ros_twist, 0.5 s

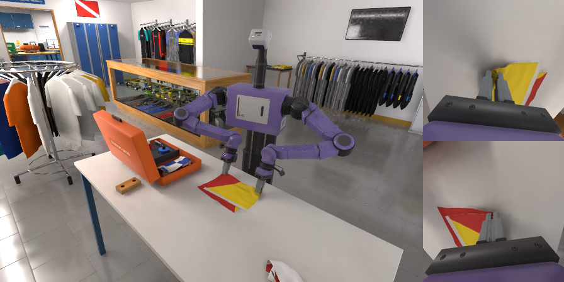R 293 -71 30, 31 -8 -95, -92 24 -32, 3. L 355 162 29, 31 -8 -95, 92 -24 32, 12. Base. Camera 1385 456 776, -79 -45 -41, -51 86 2

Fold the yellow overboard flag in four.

right_twist: {linear: {x: -0.001, y: -0.001, z: -0.001}, angular: {x: 0.00, y: 0.00, z: 0.00}}
right_gripper: {position: 0.003}
left_twist: {linear: {x: 0.000, y: 0.000, z: 0.001}, angular: {x: 0.00, y: 0.00, z: 0.00}}
left_gripper: {position: 0.022}
cmd_vel: {linear: {x: 0.000, y: 0.000}, angular: {z: 0.000}}
